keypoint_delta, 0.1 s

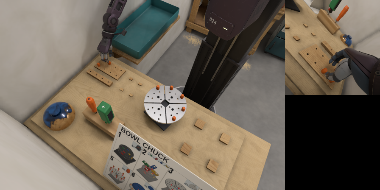R -178 781 704, 1 100 0, -41 0 -91, 28, tips 13 19 104, 20 60 106, 5 60 105, -8 34 55, -18 33 50. Base. Camera 854, 1 86 51, 100 -2 0

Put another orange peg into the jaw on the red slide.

R501510499496500498499500507t500500500i500500500m500500500r500500500l500500500 B500500500
